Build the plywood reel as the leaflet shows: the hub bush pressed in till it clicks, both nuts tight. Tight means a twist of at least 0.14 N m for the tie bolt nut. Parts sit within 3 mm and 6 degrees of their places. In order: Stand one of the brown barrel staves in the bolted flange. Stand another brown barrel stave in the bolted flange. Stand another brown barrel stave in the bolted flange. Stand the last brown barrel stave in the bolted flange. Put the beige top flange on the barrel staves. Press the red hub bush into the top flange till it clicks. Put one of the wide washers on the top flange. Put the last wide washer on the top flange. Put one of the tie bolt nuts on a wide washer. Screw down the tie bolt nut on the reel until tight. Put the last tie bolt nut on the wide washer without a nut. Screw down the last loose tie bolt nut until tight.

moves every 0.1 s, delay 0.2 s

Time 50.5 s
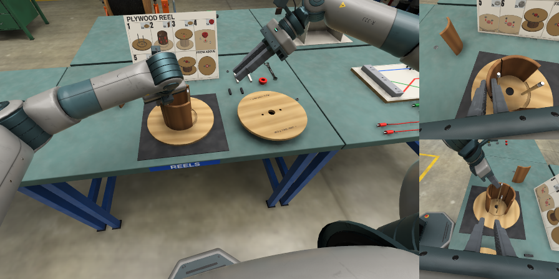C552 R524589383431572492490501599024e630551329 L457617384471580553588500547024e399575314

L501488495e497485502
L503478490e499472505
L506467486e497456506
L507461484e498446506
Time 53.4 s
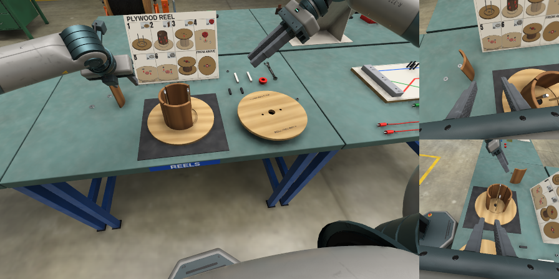C552 R534578385431572492490501599024e634548325 L423604396493577563599500511060e366552294

L446504524503515500500
L456504519503512500500e489503487
L471502512502508500500e495501494
hold
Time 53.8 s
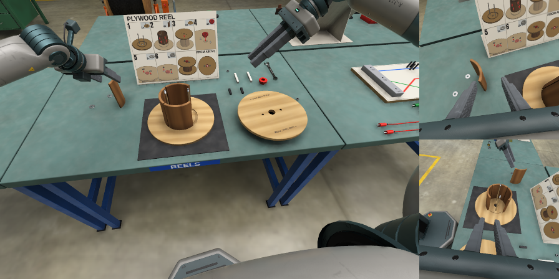C552 R534578385431572492490501599024e634548325 L406606404504576565600499494060e360555287

hold
hold
hold
hold
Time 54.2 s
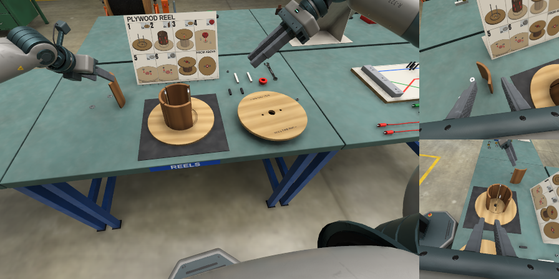C552 R534579385431572492490501599024e634548325 L402607406507575565600500490060e359555286

hold
hold
hold
L501499498
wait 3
L500507506500500500488
L501515513500500500475
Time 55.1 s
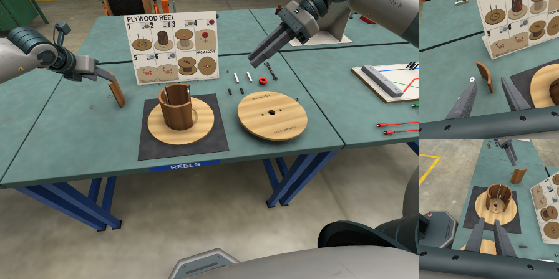C552 R534579385431572492490501599024e634548325 L402607406507575565600500490060e359555286

L501523519
L502525521
L502523519
L501518516
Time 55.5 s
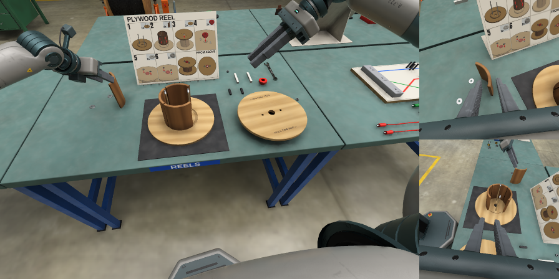C552 R534579385431572492490501599024e634548325 L403613411507576565600499490035e362558289

L501516513
L500514511
L501509508
hold
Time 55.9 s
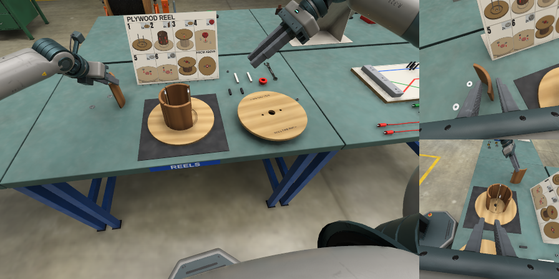C552 R534579385431572492490501599024e634548325 L403619416507576565599499490035e366561293

L500501501
hold
L500499499500500500465
hold
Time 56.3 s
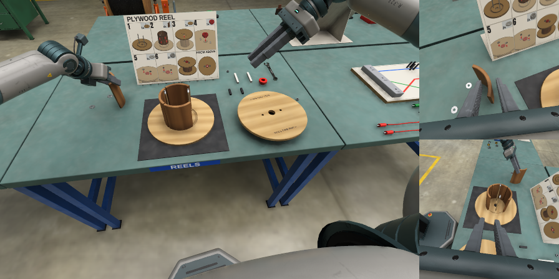C552 R534579385431572492490501599024e634548325 L403620417507576565600500490035e367562294

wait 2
L499498498
L499492498
L499485498
L500478499
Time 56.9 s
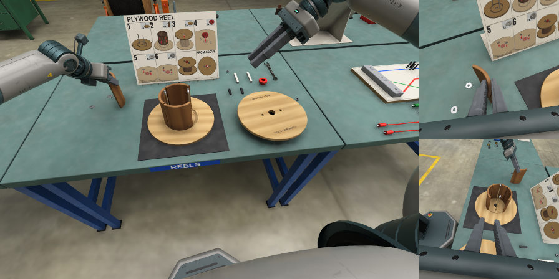C552 R534579385431572492490501599024e634548325 L403620418507576565600500490011e367562294

L500476499
L500481499
hold
hold
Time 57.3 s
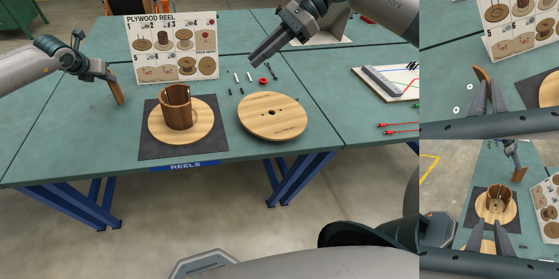C552 R534579385431572492490501599024e634548325 L403614418507576565600500490011e367559294

hold
hold
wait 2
L510498505501501500500
L522497513
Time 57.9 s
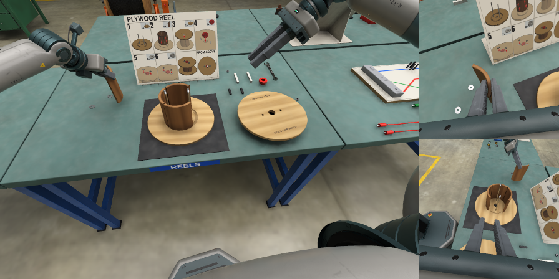C552 R534579385431572492490501599024e634548325 L403613418507576565600500490011e367558294

L539496523500502500500
L552495529500502500500e542496536
L562492530500503500500
L567490527500503500500
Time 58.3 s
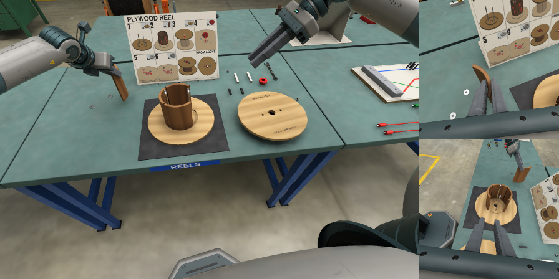C552 R534579385431572492490501599024e634548325 L413612423508576565599499488011e374558301

L570488521500503500500
L572487515500503500500
L573485508500503500500
L574484502500503500500
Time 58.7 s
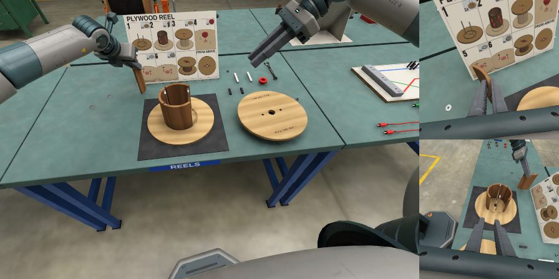C552 R534578384431572492490501599024e634548325 L433609431510576564599499485011e388556311

L574483496500503500500
L573483490500503500500
L572484484500503500500
L571484478500503500500
